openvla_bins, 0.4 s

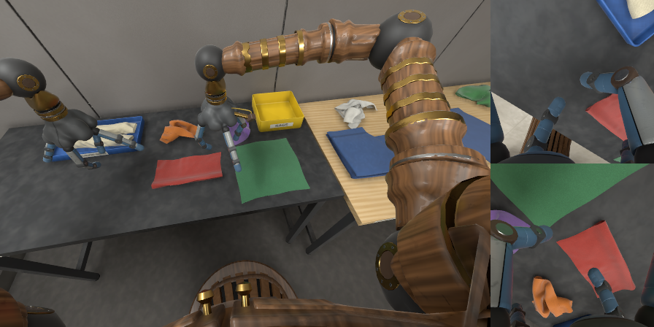R -84 -82 699, 0 59 81, -91 34 -25, 84, tips 0 -52 179, 146 0 157, 0 52 179, -146 0 158. L -505 -24 652, 0 59 81, -17 -80 58, 40, tips 0 30 179, 146 0 158, 0 -30 179, -146 0 157. Base. Head -10 54. Camera 650, 0 -58 -81

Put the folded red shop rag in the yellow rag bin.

96 142 132 127 137 139 110 128 128 128 128 128 128 128 128 128 128 128 128 128 128 128 128 128 128 52 128 128 128 128 128 128 128 128 128 128 128 128 128 128 128 128 128
